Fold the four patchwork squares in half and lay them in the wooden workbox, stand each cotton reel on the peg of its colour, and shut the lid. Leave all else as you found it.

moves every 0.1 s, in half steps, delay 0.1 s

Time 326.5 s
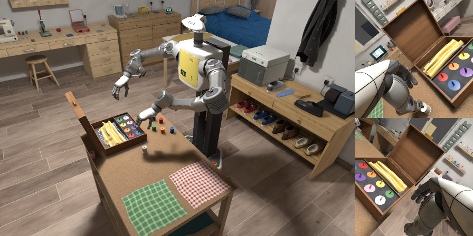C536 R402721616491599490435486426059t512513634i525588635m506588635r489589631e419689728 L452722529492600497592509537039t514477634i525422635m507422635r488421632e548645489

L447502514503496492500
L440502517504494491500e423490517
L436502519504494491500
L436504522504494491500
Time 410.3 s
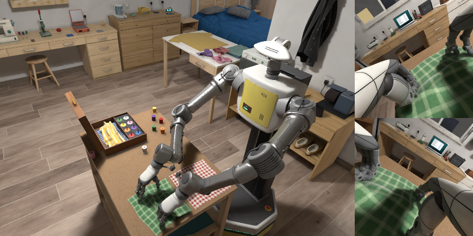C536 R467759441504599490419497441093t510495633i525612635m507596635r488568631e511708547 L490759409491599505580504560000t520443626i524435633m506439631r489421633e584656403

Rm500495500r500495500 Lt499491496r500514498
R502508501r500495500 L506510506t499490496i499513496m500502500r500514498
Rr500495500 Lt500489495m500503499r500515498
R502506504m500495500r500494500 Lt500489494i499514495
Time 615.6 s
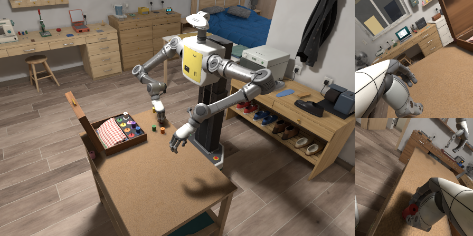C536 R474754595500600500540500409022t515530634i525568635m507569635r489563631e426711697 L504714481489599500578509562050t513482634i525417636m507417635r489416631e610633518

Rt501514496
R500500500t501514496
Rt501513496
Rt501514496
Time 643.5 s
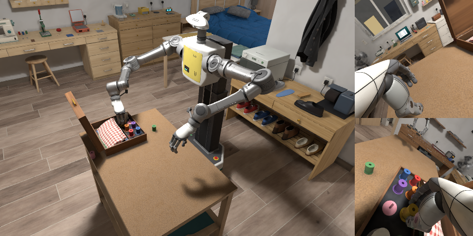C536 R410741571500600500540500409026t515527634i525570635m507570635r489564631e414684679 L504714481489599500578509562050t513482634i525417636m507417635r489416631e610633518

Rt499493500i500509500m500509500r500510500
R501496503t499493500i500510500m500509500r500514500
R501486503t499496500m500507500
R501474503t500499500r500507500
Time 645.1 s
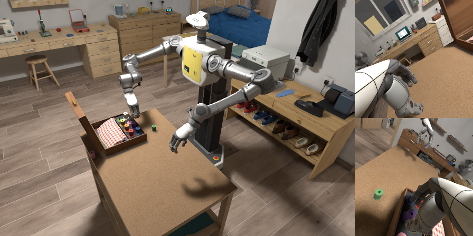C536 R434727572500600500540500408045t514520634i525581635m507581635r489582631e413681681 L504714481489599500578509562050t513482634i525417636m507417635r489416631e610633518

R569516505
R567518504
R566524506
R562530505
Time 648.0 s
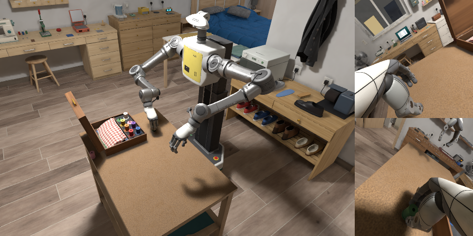C536 R463754572500600500540500409025t515527634i525569636m507569635r489566631e424703678 L504714481489599500578509562050t513482634i525417636m507417635r489416631e610633518

Rt501509499i499494499
hold
Rt501509498i499492498
Rt501511497
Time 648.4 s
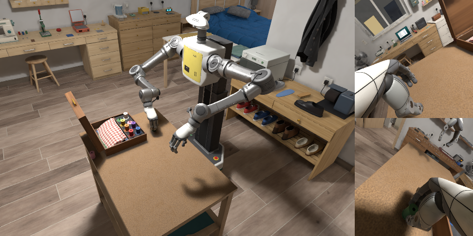C536 R463754572500600500540500409023t515530635i525568636m507569635r489563631e424703678 L504714481489599500578509562050t513482634i525417636m507417635r489416631e610633518

Rt501511497
R501496503t501510497
R501486503499502502500t501510497
R501472503
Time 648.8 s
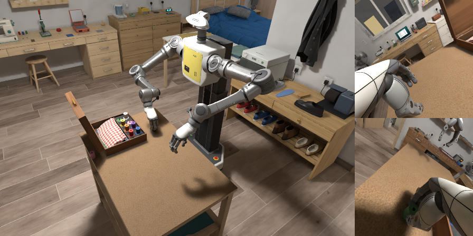C536 R463753572500600500540500409023t515530634i525568636m507570635r489563631e424703678 L504714481489599500578509562050t513482634i525417636m507417635r489416631e610633518

R502456504
R498444503
R485436504
R467434509
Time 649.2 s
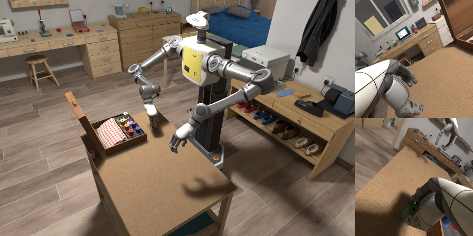C536 R463745572500600500540500408023t515530634i525568636m507570635r489563631e422700678 L504714481489599500578509562050t513482634i525417636m507417635r489416631e610633518

R451440513
R439448515
R436456517
R433462517
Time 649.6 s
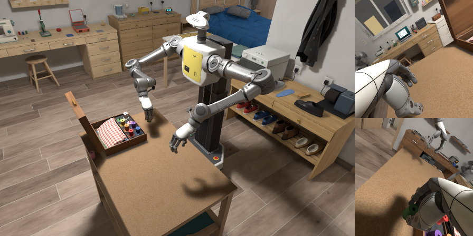C536 R453733574500600500540500408023t515530634i525568636m507570635r489563631e416690681 L504714481489599500578509562050t513482634i525417636m507417635r489416631e610633518

R429468520
R426474520
R426478520
R424486519
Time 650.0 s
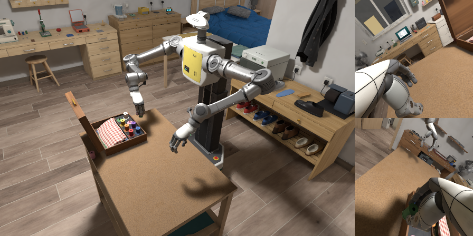C536 R439727578500600499540500408023t515530634i525568636m507570635r489563631e412682687 L504714481489599500578509562050t513482634i525417636m507417635r489416631e610633518

R423492518
R423496518t501511498i498490497m500498499
R424498516t501512497m500497499
R423500514t501514497i498489496
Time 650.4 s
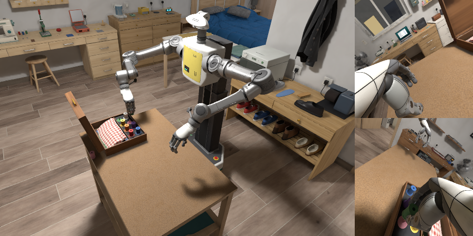C536 R425725581500600500540500408023t515530634i525568636m507570635r489563631e410678692 L504714481489599500578509562050t513482634i525417636m507417635r489416631e610633518

R422504515t501514496
R428508514t501514496e498490496
R443518513t501514497e499494494
R463528509t501514497e503508492
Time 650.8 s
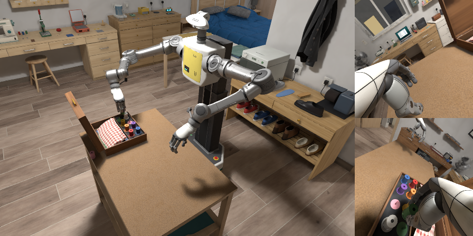C536 R406726584500600500540500408022t515530634i525568636m507569635r489563631e409676693 L504714481489599500578509562050t513482634i525417636m507417635r489416631e610633518

R481530507t501514497
R492524504t501514496
R498512503t501514496
Rt501514496
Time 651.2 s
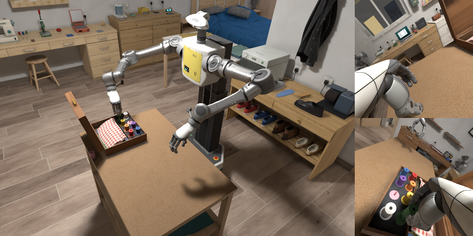C536 R401732585500600500540500408022t515530634i525568636m507569635r489563631e410678692 L504714481489599500578509562050t513482634i525417636m507417635r489416631e610633518

Rt501514496
Rt501514497
R501500503t501514497
R501504503t501514497
R501508503500498500500t501514496
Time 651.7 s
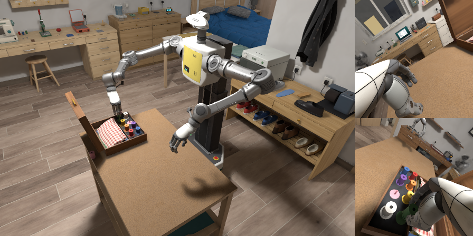C536 R401733585500600500540500408022t515530634i525568636m507569635r489563631e410678692 L504714481489599500578509562050t513482634i525417636m507417635r489416631e610633518

R501510503t501514496
R501510503t501514496
R501510503t501514496
R501510503t501514496
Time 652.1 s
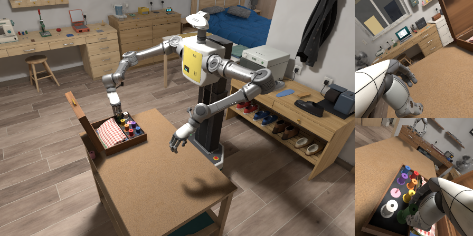C536 R401735585500600500540500409022t515530634i525568636m507569635r489563631e410679692 L504714481489599500578509562050t513482634i525417636m507417635r489416631e610633518

R501510503t501514496
R501510503t501514496
R501510503t501514497
R501510503t501514497
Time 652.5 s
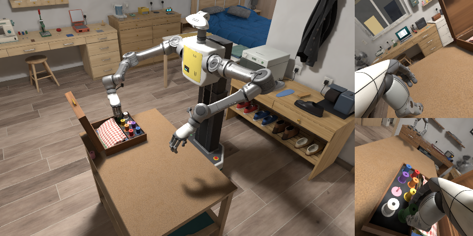C536 R401738585500600500540500409022t515530634i525568636m507569635r489563631e411681692 L504714481489599500578509562050t513482634i525417636m507417635r489416631e610633518

R501510503t501514497
R501510503t501514496
R501510503t501514496
R501506503t501514496
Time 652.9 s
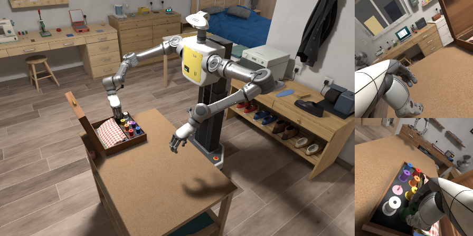C536 R401740585500600500540500409022t515530634i525568636m507569635r489563631e411682691 L504714481489599500578509562050t513482634i525417636m507417635r489416631e610633518

Rt501514496
Rt501514496
R502498504t501514496
Rt501513497
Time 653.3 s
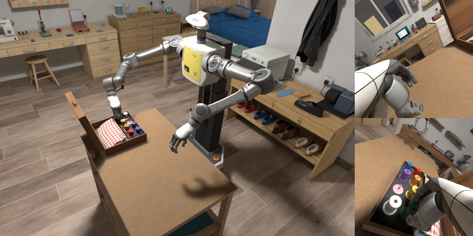C536 R401741585500600500540500409022t515530634i525568636m507569635r489563631e411682691 L504714481489599500578509562050t513482634i525417636m507417635r489416631e610633518

Rt500506499i500495499m500499500
Rt500499500i500501500m500501500
Rr500501500
Rm500501500
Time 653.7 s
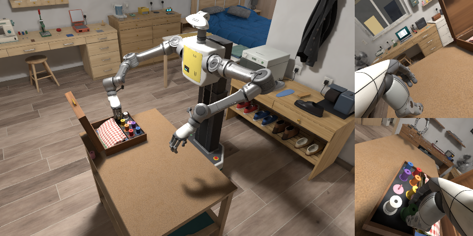C536 R401741585500600500540500409025t515529634i525569636m507570635r489563631e411682691 L504714481489599500578509562050t513482634i525417636m507417635r489416631e610633518

Rt500499500i500501500m500501500r500502500
Ri500502500m500502500r500502500
Rt499495500i500506500m500505500r500506500
Rt499493500i500510500m500509500r500513500
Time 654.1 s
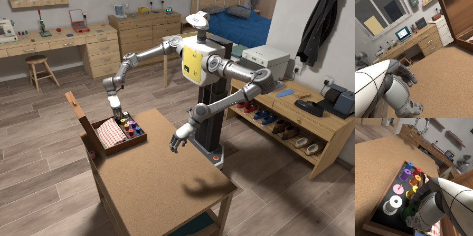C536 R401741585500600500540500409028t515527634i525571636m507572635r489565631e411682691 L504714481489599500578509562050t513482634i525417636m507417635r489416631e610633518

R502488501t499492500i500510500m500509501r500512500
R501476503t499496500r500512500
R501456503m500502500
R501440503
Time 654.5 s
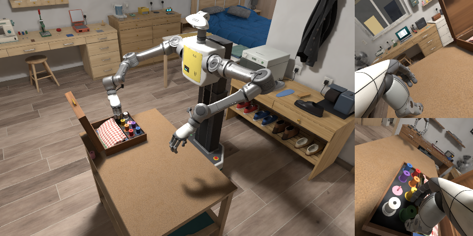C536 R401739585500600500540500409045t514520634i525582636m507581636r489578631e411681691 L504714481489599500578509562050t513482634i525417636m507417635r489416631e610633518

R503432521499508497500
R505434549503518492500i500499500
R506448577504524491500e491468578
R506468588503528488500m500501500
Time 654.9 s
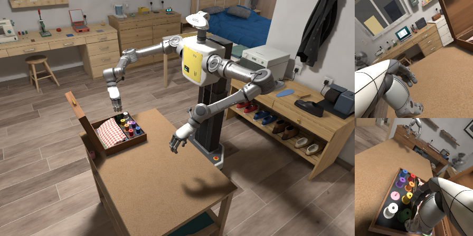C536 R401725591503600501533500405045t514520634i525582636m507581635r489582631e409676698 L504715481489599500578509562050t513482634i525417636m507417635r489416631e610633518

R503486596503530488500
R499496598502530487500
R497502601502528487500
R494504602502528487500
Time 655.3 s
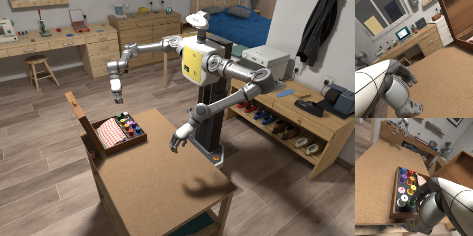C536 R402722611511599501512499401046t514520634i525581636m507582635r489582631e410672719 L504714481489599500578509562050t513482634i525417636m507417635r489416631e610633518

R492504601502528487500
R492504601500526486500
R494506602500526486500
R494506602499526487500e540464587
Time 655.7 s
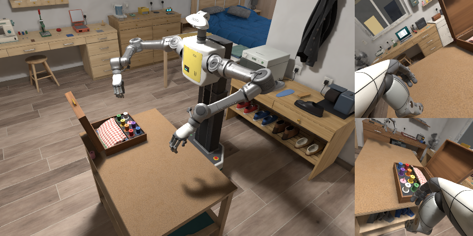C536 R401723632520598498492499400046t514520634i525581636m507582635r489582631e416668740 L504714482489599500578509562050t513482634i525417636m507417635r489416631e610633518

R497506601499526487500e542452581
R501506602498526489500e547450577
R507508601498528489500
R510508600498528489500
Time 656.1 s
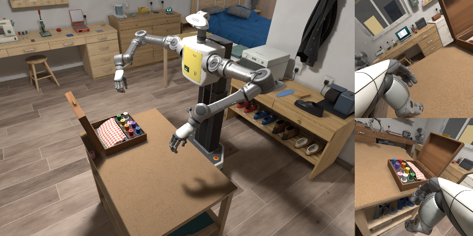C536 R401725653527596491472499404046t514520634i525581636m507582635r489582631e426659758 L504714482489599500578509562050t513482634i525417636m507417635r489416631e610633517

R512510600496526488500
R517512600496526488500
R518514602496526488500
R522514599495526489500
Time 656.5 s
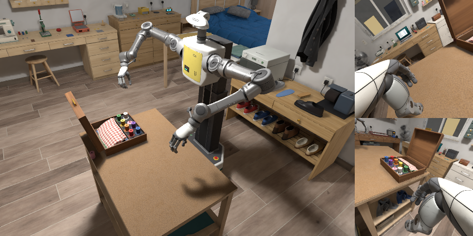C536 R404727673533593482454499411046t514520634i525581636m507582635r489582631e438645772 L504714482489599500578509562050t513482634i525417636m507417635r489416631e610633517

R523514598495526489500
R525516599493526488500
R521514579494520491500
R515506549497512493500
